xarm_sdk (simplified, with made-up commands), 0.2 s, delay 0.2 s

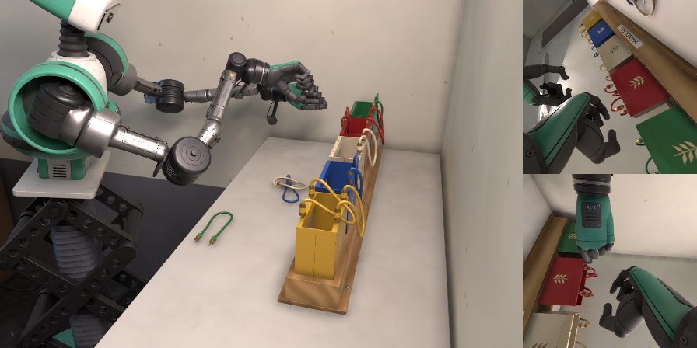R 645 28 261, 68 -52 -51, 70 66 27, 10, tips 18 29 107, 18 65 108, 6 43 74, -10 41 64, -21 39 60. L 728 146 203, 98 -18 -5, 18 98 -7, 10, tips 17 -29 107, 17 -65 108, 6 -43 74, -10 -40 66, -21 -39 60. Base. Camera 344 -1263 641, 11 90 -42, 99 -13 -1
right.set_servo_cartesian([645.2, 27.6, 260.8, 152.3, 54.8, 110.0])
right.set_gripper_position(91)
right.move_thumb(17.8, 28.9, 106.5)
right.move_index(17.5, 64.9, 108.1)
right.move_middle(6.5, 43.4, 73.7)
right.move_ring(-9.6, 41.0, 63.9)
right.move_little(-21.1, 38.8, 59.6)
left.set_servo_cartesian([728.1, 145.5, 203.0, -128.3, 85.1, -138.6])
left.set_gripper_position(92)
left.move_thumb(17.3, -28.8, 106.7)
left.move_index(17.5, -65.0, 107.9)
left.move_middle(6.3, -43.4, 74.3)
left.move_ring(-9.6, -40.5, 65.8)
left.move_little(-21.2, -38.9, 59.7)
base.move(0.0, 0.0, 0.0)

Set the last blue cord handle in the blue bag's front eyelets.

right.set_servo_cartesian([625.0, 31.4, 213.3, 155.9, 41.0, 101.1])
right.set_gripper_position(92)
right.move_thumb(17.7, 28.8, 106.5)
right.move_index(17.9, 63.9, 108.0)
right.move_middle(6.5, 43.5, 73.9)
right.move_ring(-9.6, 39.9, 65.8)
right.move_little(-21.1, 39.1, 59.4)
left.set_servo_cartesian([728.3, 145.6, 202.6, -128.4, 85.1, -138.7])
left.set_gripper_position(91)
left.move_thumb(17.2, -28.9, 106.8)
left.move_index(17.4, -64.8, 107.8)
left.move_middle(6.2, -43.5, 74.5)
left.move_ring(-9.6, -40.2, 65.5)
left.move_little(-20.6, -39.0, 59.2)
base.move(0.1, 0.2, 0.0)
